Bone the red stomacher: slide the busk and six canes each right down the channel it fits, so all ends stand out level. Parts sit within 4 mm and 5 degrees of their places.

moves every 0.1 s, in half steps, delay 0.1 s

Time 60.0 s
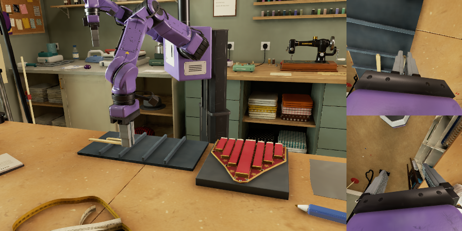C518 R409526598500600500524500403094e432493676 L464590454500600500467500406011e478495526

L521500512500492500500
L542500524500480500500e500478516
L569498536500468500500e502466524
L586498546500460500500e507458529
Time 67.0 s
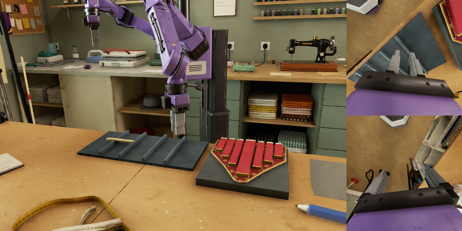C518 R409526598500600500524500403094e432493676 L498588474500600500529500404026e484479536

L414502502502544501500e481506513
L416502503500544500500e481508513
L417502501499546502500e482508511
L417502501499546502500
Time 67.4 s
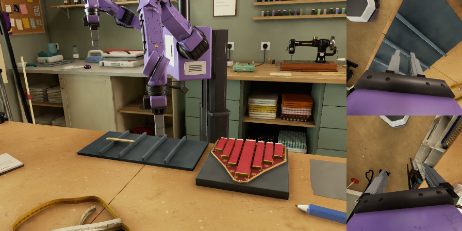C518 R409526598500600500524500403094e432493676 L483589474500600500502500400026e481480538

L417500501500546500500
L418502502500544500500
L426502502500538500500
L442502502499532502500
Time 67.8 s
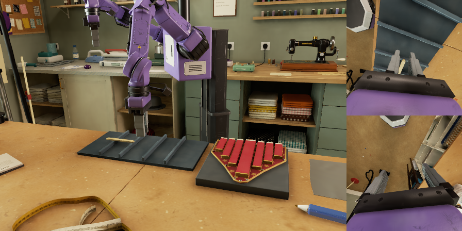C518 R409526598500600500524500403094e432493676 L469589474500600500476500403026e478482539

L463500500499520502500
L481500501
L493500501502504501500
hold
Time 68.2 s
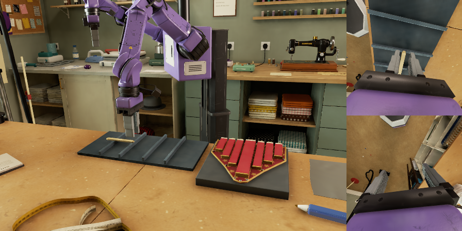C518 R409526598500600500524500403094e432493676 L464589474500600500467500406026e477483539

L500500500500500500500
hold
hold
L502512501
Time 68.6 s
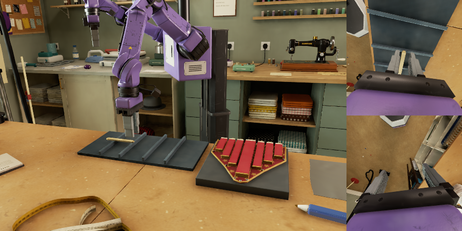C518 R409526598500600500524500403094e432493676 L464589474500600500467500406026e477483539

L500526500
L500536500e489520487
L500536500e490520490
L501524498e492514493
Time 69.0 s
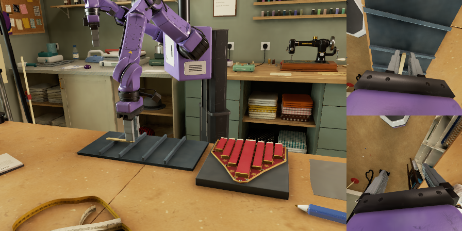C518 R409526598500600500524500403094e432493676 L464595474500600500467500406026e476486537

hold
L502502501
L501500503500500500474
hold
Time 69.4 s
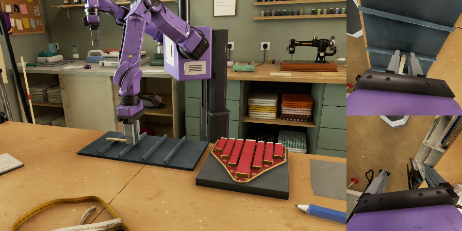C518 R409526598500600500524500403094e432493676 L464596474500600500467500406018e475486537

L500500500
hold
L500498500
L500484500
L500470500
